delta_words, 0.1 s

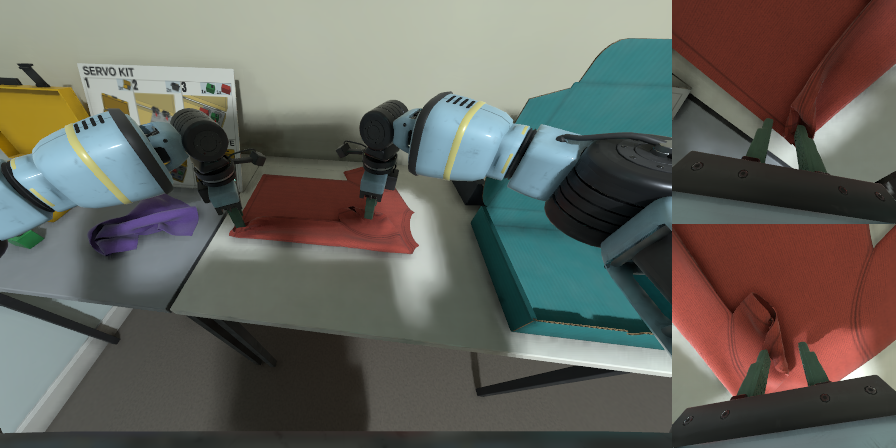R 89 394 403, 0 100 0, 30 0 95, 40. L -233 394 365, -1 100 1, 40 1 -92, 32. Base. Head 0 49. Camera 425, 0 75 66, 100 0 0

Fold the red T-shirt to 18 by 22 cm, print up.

R away 2 tipaway 0 L left 1 away 2
